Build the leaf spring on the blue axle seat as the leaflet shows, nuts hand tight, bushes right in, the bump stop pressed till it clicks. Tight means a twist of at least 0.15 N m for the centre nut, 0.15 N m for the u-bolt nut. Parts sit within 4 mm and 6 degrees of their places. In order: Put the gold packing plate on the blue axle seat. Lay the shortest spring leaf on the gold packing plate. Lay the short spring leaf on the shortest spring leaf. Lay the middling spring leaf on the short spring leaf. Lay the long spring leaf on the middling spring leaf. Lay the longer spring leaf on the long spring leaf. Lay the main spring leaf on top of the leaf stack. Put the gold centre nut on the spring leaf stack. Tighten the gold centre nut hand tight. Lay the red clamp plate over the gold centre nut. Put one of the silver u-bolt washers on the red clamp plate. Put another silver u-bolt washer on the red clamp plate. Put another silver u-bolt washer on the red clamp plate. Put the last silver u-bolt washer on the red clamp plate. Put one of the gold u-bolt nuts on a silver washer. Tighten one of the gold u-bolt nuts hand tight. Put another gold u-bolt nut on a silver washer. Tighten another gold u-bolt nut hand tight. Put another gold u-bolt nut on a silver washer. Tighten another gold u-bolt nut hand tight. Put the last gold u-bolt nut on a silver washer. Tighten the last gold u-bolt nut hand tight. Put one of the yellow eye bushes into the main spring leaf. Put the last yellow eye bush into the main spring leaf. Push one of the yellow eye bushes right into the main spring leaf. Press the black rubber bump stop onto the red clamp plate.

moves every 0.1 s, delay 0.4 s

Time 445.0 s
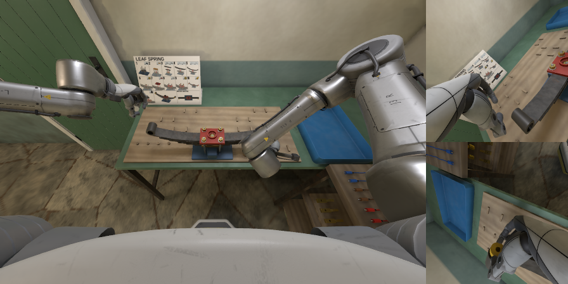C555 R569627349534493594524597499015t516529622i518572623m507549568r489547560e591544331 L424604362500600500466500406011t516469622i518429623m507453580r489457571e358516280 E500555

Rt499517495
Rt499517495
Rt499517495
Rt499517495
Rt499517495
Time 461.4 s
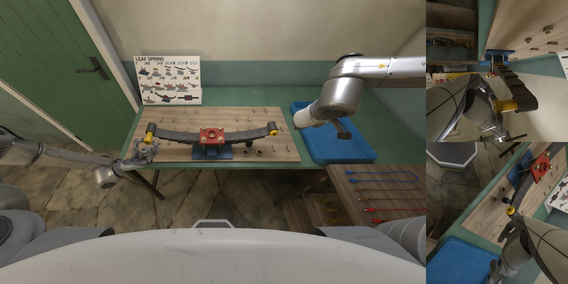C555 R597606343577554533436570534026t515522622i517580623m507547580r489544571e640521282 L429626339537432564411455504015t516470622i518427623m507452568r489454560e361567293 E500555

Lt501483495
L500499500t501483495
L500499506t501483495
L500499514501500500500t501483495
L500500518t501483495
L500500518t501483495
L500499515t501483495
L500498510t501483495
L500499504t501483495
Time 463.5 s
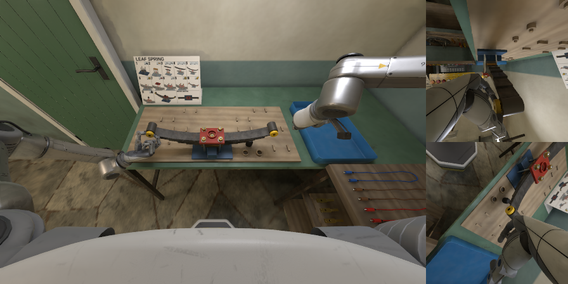C555 R597606343577554533436570534026t515522622i517580623m507547580r489544571e640521283 L429626349537432563411455504015t516471621i518427623m507452568r489454560e364568296 E500555

L501500488i500499500e499501498
L501501487t500502500i500497500
Lt499505500i499495499m500501504r500501503
L500500496t499506500m500501506r500502506
Lt500503500i499498500m500500506r500503507
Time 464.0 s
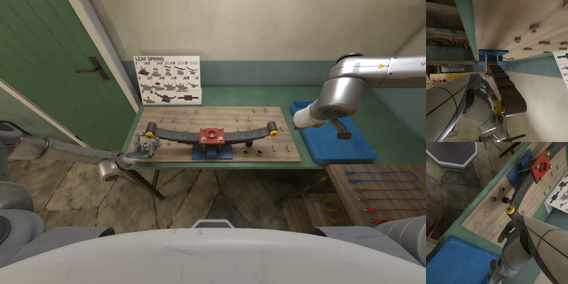C555 R597606343577554533436570534026t515522622i517580623m507547580r489544571e640521282 L429626346537432563411455504018t516473622i518425624m507452568r489454560e363568295 E500555

Lt501495500i500505500m500500509r500502508
Lt501490500i500509500
Lt502488500i501511500
Lt501496501
Lt500496499i501505498m500500499r500500499
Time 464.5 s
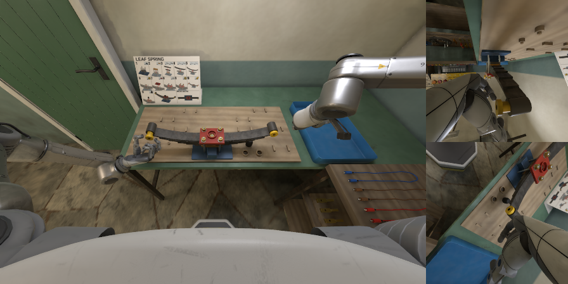C555 R597606343577554533436570534026t515522622i517580623m507547580r489544571e640521282 L429627344537432563411455504024t515477622i517421623m507453576r489457568e363568295 E500555

Lt501489496i502512494m500500496r500500497
Lt501482494i503516492
Lt501483494m500500497r500500497
L500499501t502481494i503517493m500500497r500500497
L500500503t502482495i503517494m500500497r500500497
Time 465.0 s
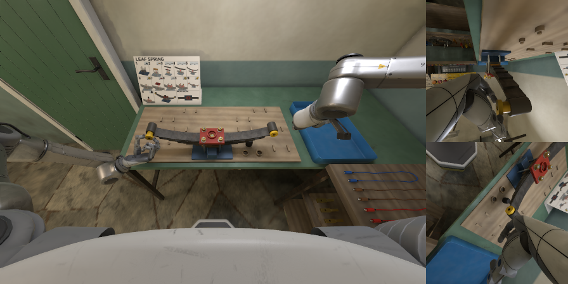C555 R597606343577554533436570534026t515522622i517580623m507547580r489544571e640521283 L429627344537432563411455504016t516472623i518427623m507453578r489457570e363568295 E500555

L500500505t501482495m500500497r500500497
L499500507t501482495m500500497r500499497
L499500506t502482494m500500497r500499497
L500500504t502482494m500500497r500499497
Lt502482494i503517493m500499497r500499498
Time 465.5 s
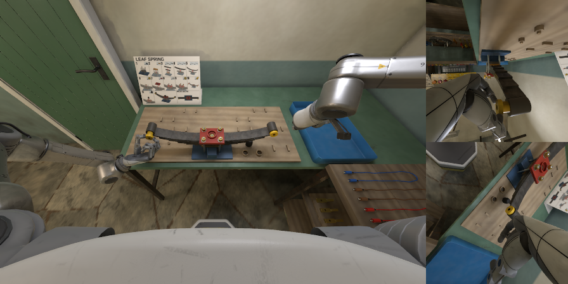C555 R597606343577554533436570534026t515522622i517580623m507547580r489544571e640521283 L429627346537432563411455504015t516471622i518428623m507453573r489457565e363568296 E500555

L500500500t502481494
Lt502481494r500498499
Lt502482494
Lt502482494
L500500501t502482494
L500500503t502482494
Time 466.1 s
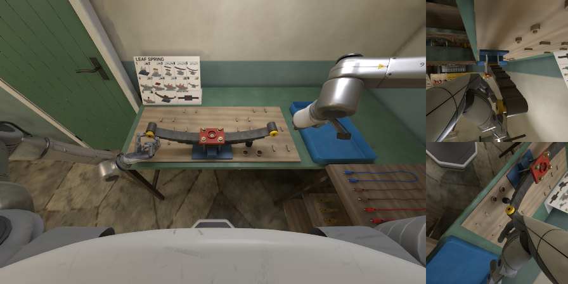C555 R597606343577554533436570534026t515522622i517580623m507547580r489544571e640521283 L429627347537432563411455504015t516471622i518428623m507452568r489454560e364568296 E500555

L500500504t502482494
L500499505t502482494
L500499504t502482494
Lt502482494
Lt502482494
Lt502482494
Lt502482494
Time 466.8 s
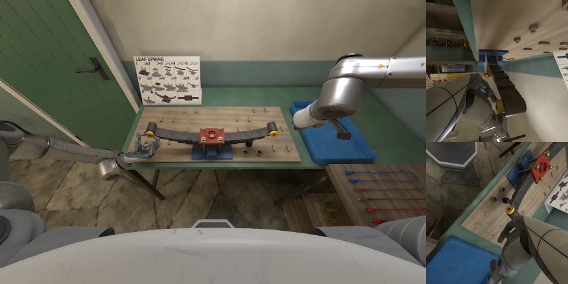C555 R597606343577554533436570534026t515522622i517580623m507547580r489544571e640521283 L429626349537432563411455504015t516471622i518428623m507452568r489453560e364568297 E500555

Lt502482494
Lt502482494
L500499499500500500500t502482494
Lt502482494
Lt502482494
Lt502482494
L500499499500500500500t502482494
Lt502482494
Lt502482495
Lt502482495
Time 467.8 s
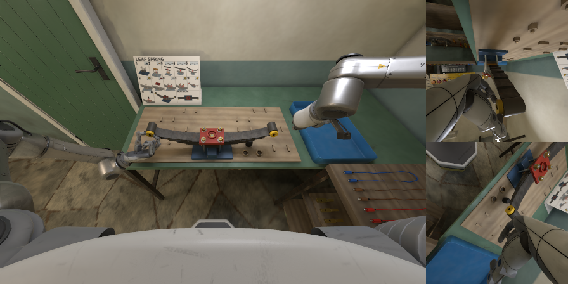C555 R597606343577554533436570534026t515522622i517580623m507547580r489544571e640521283 L429626349537432563411455505015t516471622i518428623m507452568r489453560e364568297 E500555

Lt501487497i502512496
Lt500496499i500504499
Lt500501500i500500501
Li500499500
Lt500501499
Li500500499
Lt500503499i500498499
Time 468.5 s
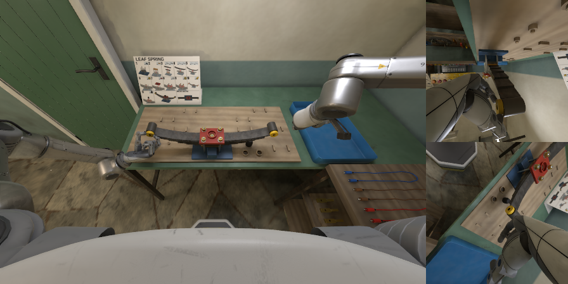C555 R597606343577554533436570534026t515522622i517580623m507547580r489544571e640521283 L429626349538433564411455505017t516472622i517426624m507452568r489453560e364568296 E500555

Lt499507500i499493499m500501504r500501503
Li499493500m500500506r500503507
Lt499504501i499496501m500500506r500503507
Rt500501500i500498500 L500499497m500500506r500501506
R499501498t501505500i501495500 L500500490501499500500i500501500m500501505r500500504
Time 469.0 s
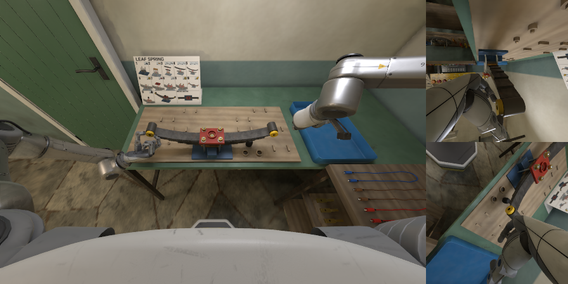C555 R597606343577554533436570534026t515522622i517580623m507547580r489544571e640521283 L429626349537432564411455505022t515476621i517423623m507452569r489454561e364568296 E500555

R497502498500499499500t502508501i501492501 L500499482t500499500m500501504r500500503
R495502498500497497500t502511501i501490501 L500491479m500500503
R495503497500496496500t502511500i501489500 L500484481498499498500
R494504497500496496500 L501485489494497494500
R493505497499496495500t501505499i501494498m500500499 L501489497490495491500
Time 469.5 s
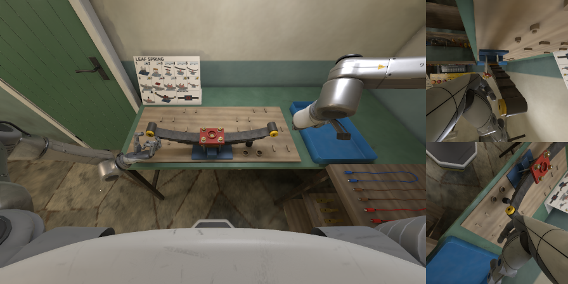C555 R597607343577554534437570533019t516526622i518575623m507547580r489544571e640522283 L429626345537432563411455504027t515480622i517419623m507453579r489456570e363568295 E500555

R492506497499495494500t500501500i500499500m500500501 L501492502487494490500
R491507497499495494500t500503500i500497500m500500501 L501494503486493489500
R491507496500495494500t500505498i500495498m500500499r500500499 L501495502486493488500
R491506496500495495500t500501500i500499500m500501500r500500501 L501494502487493489500
R491506496499494495500t500502500i500498500r500500501 L502493502486493489500e498497497
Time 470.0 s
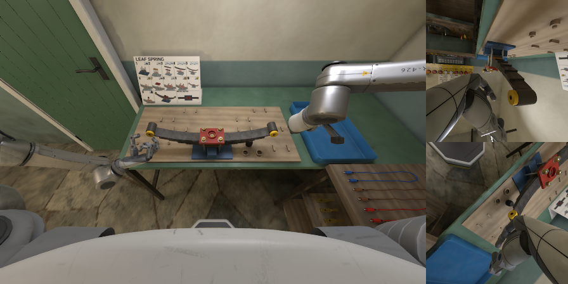C555 R593609342579548539440576528002t517537622i519564623m507547579r489544571e637523290 L428620342525438574406466503027t515479622i517419623m507453580r489457571e359564290 E500555

R492507496499494494500t500507498i501493497m500500498r500500498 L502493502486493489500e499496499
R492507496500495494500t500501500i500499500m500500501r500500499 L502494502486493489500
R492507496500495494500t500498501i500502501r500500501 L501494503487493489500
R491506496499495494500r500500502 L501493503487493489500
R491506496499495494500r500500501e484505519 L501493503486493489500
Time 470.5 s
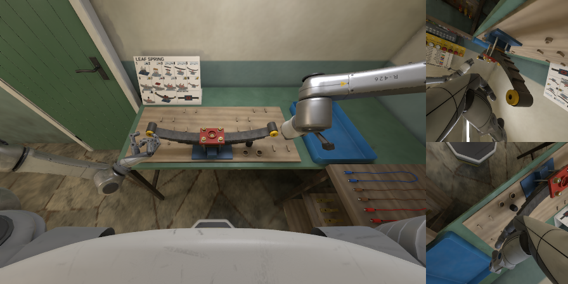C555 R589612341579540547446582521000t518542621i519560622m507547579r489544571e632526298 L428618344503457590401486496027t515479622i517419623m507453580r489457571e357562288 E500555

R491506497499495494500 L501493503486493488500
R492507497499494494500 L500493504486493488500
R492507496499494494500 L501492504486493489500
R492506496500495494500 L502492503487493489500
R492506496500495495500 L501492503487493489500
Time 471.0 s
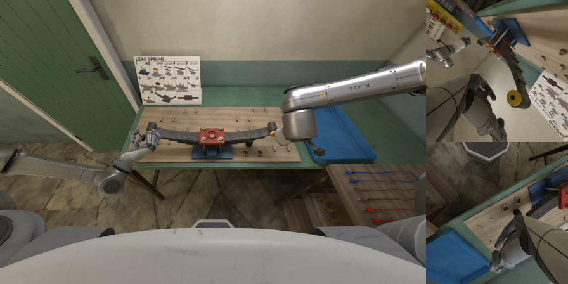C555 R584616340578532554454587515000t518540622i519562623m507547580r489544572e625529307 L428616347484482597401504484027t515479622i517419623m507453580r489457571e355560285 E500555

R492507496500495494500 L500493504486493489500e499488500
R492507496499495494500 L500492505486493489500
R492507497499495494500 L501493505486493489500
R492506497499494494500 L500493504486493489500
R492506496499494494500 L500492504486493488500
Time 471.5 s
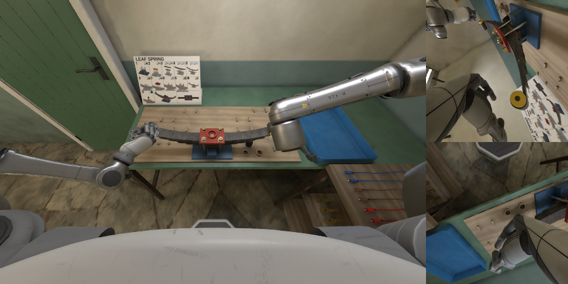C555 R580619339576524561462592511000t518540622i519562623m507547580r489544572e618534315 L427614349470512595407518468027t515479622i517419623m507453580r489457571e354555283 E500555

R492507496500495495500e482507513 L500492505487492489500
R492507496500495495500e483508512 L501492505487493489500
R492506497499495494500e483510511 L500492505486493489500
R493506496499495494500e484510510 L499492505486493488500
R493507496500495494500 L500492506486493488500
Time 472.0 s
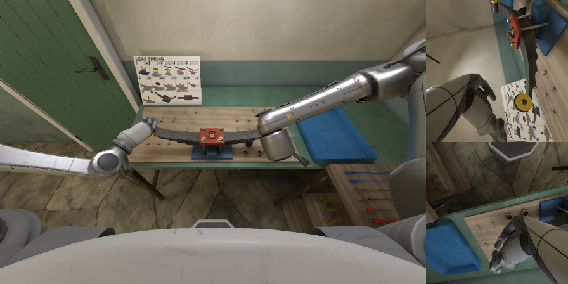C555 R575623338571517568472596506000t518540622i519562623m507547580r489544572e610539322 L427612352463542583417526451027t515479622i517419623m507453580r489457571e353548281 E500555

R493506497500495495500 L500493506486493489500
R493505500499495495500 L499493506486493489500
R495504503499496496500 L499493505487493489500
R497504506500497497500 L499492505487492489500
R498502509500498498500 L499492506486492489500
